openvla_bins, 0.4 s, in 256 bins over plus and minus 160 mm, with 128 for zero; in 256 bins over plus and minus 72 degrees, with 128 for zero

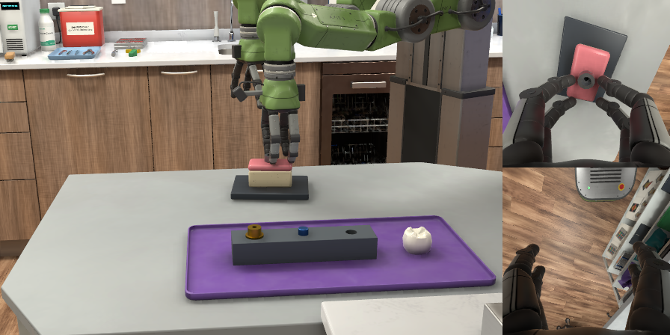R 4 -177 1645, 2 95 31, 46 27 -85, 126, tips 18 -74 147, 18 74 147, -18 74 147, -18 -74 147. L 56 -28 1280, 1 95 31, -17 -30 94, 30, tips 18 23 147, 18 -23 147, -18 -23 147, -18 23 147. Base. Camera 449, -1 -95 -31

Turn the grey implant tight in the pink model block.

128 128 128 128 128 128 255 128 128 128 128 128 128 128 128 128 128 128 128 128 128 128 128 128 128 32 128 123 128 128 133 128 128 133 128 128 124 128 128 128 128
